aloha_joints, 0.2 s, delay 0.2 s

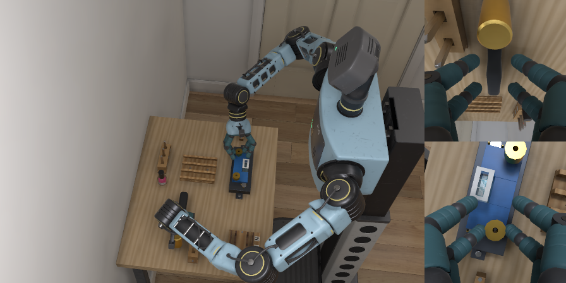R joints 16 58 -46 120 76 -68 31, 328 -137 63, -11 49 -87, 98 20 0, 36, tips 19 -26 131, 19 26 131, -19 18 130, -19 -18 130. L joints 65 41 -83 81 90 -65 -146, 516 149 74, -1 -35 -94, 100 -2 -1, 32, tips 19 24 131, 19 -24 131, -19 -24 131, -19 24 131. Torso joints 780. Base. Camera 357 877 1606, 4 -56 -82, -100 -7 0
[1.132, 0.723, -1.451, 1.411, 1.578, -1.139, -2.555, 0.29, 0.019, 0.024, 0.131, 0.019, -0.024, 0.131, -0.019, -0.024, 0.131, -0.019, 0.024, 0.131, 0.284, 1.008, -0.798, 2.092, 1.320, -1.195, 0.548, 0.32, 0.019, -0.026, 0.131, 0.019, 0.026, 0.131, -0.019, 0.018, 0.130, -0.019, -0.018, 0.130, 0.780, 0.000, 0.000, 0.000]

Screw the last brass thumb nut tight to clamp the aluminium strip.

[1.132, 0.722, -1.451, 1.410, 1.578, -1.139, -2.556, 0.29, 0.019, 0.025, 0.131, 0.019, -0.024, 0.131, -0.019, -0.024, 0.131, -0.019, 0.024, 0.131, 0.259, 1.023, -0.787, 2.114, 1.293, -1.155, 0.616, 0.32, 0.019, -0.026, 0.131, 0.019, 0.026, 0.131, -0.019, 0.004, 0.124, -0.019, -0.004, 0.124, 0.780, 0.000, 0.000, 0.000]
